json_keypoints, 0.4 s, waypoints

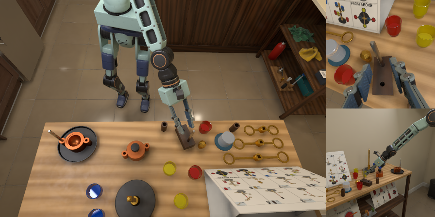R 599 445 120, 47 47 -74, 71 -71 0, 38. Camera 900 365 774, -48 -3 -88, -18 98 7
{"arm": {"points": [542.0, 388.2, 209.1, 578.4, 465.2, 119.7, 619.5, 424.0, 119.9]}}

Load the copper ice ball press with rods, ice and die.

{"arm": {"points": [569.5, 416.6, 163.7, 606.1, 493.9, 74.6, 647.2, 452.7, 74.7]}}
